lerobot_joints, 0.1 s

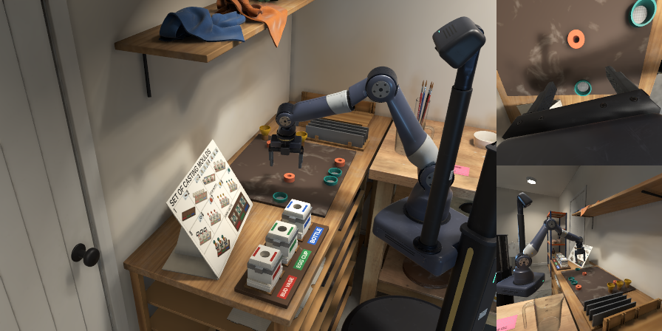R joints -40 41 69 -12 70 88, 490 309 140, 14 -13 -98, -70 -72 0, 98. Torso joints 511. Base. Camera -743 1324 1050, 72 -49 -50, -57 -82 -1
{"j1.pos": -40.2, "j2.pos": 40.9, "j3.pos": 68.7, "j4.pos": -11.6, "j5.pos": 69.6, "j6.pos": 88.2, "grip.pos": 89, "t1.pos": 511.0, "forward.pos": 0.0, "left.pos": 0.0, "turn_left.pos": 0.0}

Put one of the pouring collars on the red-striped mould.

{"j1.pos": -35.3, "j2.pos": 44.3, "j3.pos": 64.9, "j4.pos": -15.3, "j5.pos": 67.2, "j6.pos": 79.5, "grip.pos": 89, "t1.pos": 511.0, "forward.pos": 0.0, "left.pos": 0.0, "turn_left.pos": 0.0}
